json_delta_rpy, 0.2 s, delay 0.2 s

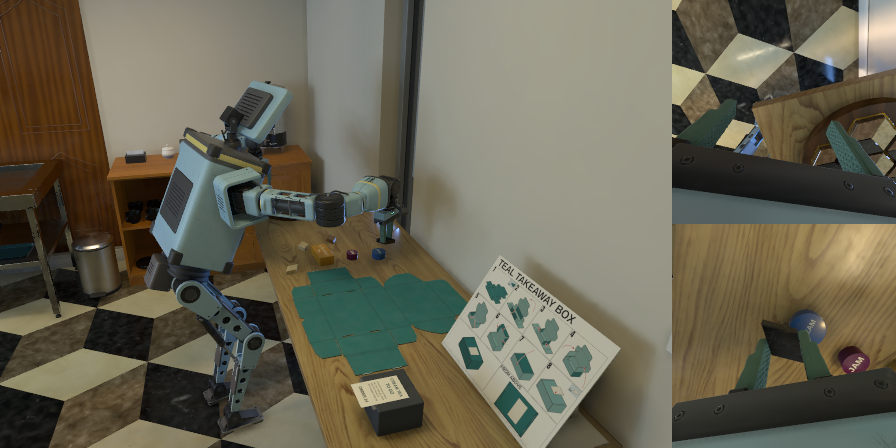R 531 -452 75, 1 0 -100, -93 -38 0, 35. L 343 353 90, 0 0 -100, 74 -68 0, 109. Base. Camera -517 -1827 880, 47 79 -40, 86 -51 0

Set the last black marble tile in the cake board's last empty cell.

{"right": {"position": {"x": -16.0, "y": 45.0, "z": 0.2}, "rotation": {"roll": -0.4, "pitch": 0.3, "yaw": -0.4}, "grip": 0.00}, "left": {"position": {"x": 0.9, "y": 0.4, "z": 0.7}, "grip": 1.00}}
